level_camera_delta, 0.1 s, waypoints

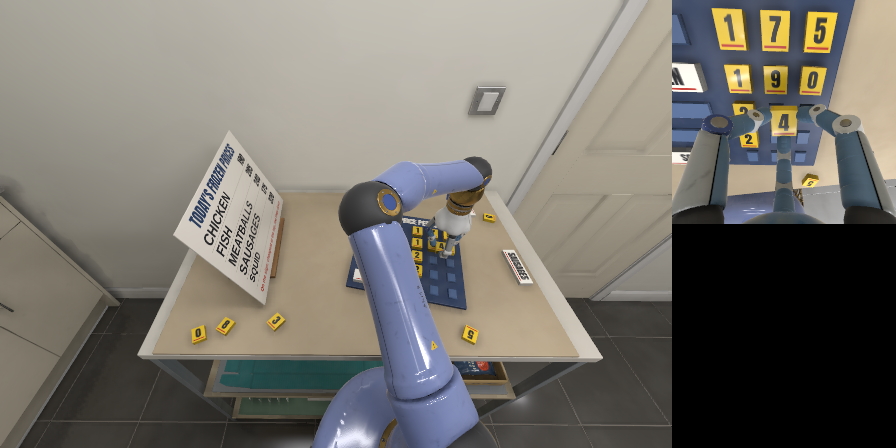R 302 605 507, 0 100 1, 75 0 -66, 31, tips 0 -24 146, 21 12 146, -19 11 146. Base. Camera 682, 0 71 70, 100 0 0

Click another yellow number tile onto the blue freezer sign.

R485519492499504501485t500507497i491494496m508495496 B500500500
